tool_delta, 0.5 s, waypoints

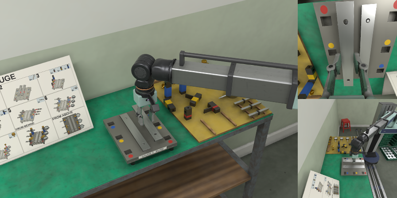R -33 839 990, 0 100 0, -91 0 -41, 30. Base. Camera 926, -2 60 80, 100 3 0

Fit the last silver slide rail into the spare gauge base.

R499503513499500498470 B500500500
